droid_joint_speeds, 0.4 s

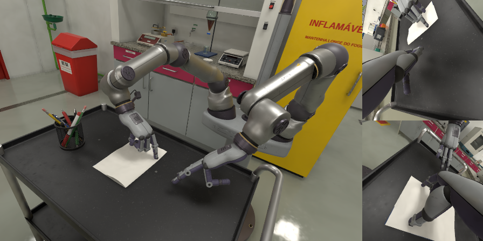R joints 3 54 49 17 76 -94, 608 -227 865, 1 -1 -100, 6 100 -1, 62, tips 19 -4 137, 28 111 138, 6 36 99, -11 31 88. L joints -20 44 85 -14 27 -44, 623 72 891, 20 25 -95, -43 89 14, 34, tips 61 -114 82, 34 -160 104, 6 -170 110, -10 -25 88. Camera 1031 157 1340, -75 -42 -51, -54 83 11

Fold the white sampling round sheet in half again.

[0.00, 0.00, 0.00, 0.00, 0.00, 0.00, 0.42, 0.000, 0.000, 0.000, 0.000, 0.000, 0.000, 0.000, 0.000, 0.000, 0.000, 0.000, 0.000, 0.26, -0.18, 0.35, 0.54, -0.30, -0.58, 0.68, 0.000, 0.000, 0.000, 0.000, 0.000, 0.000, 0.000, 0.000, 0.000, 0.000, 0.000, 0.000]
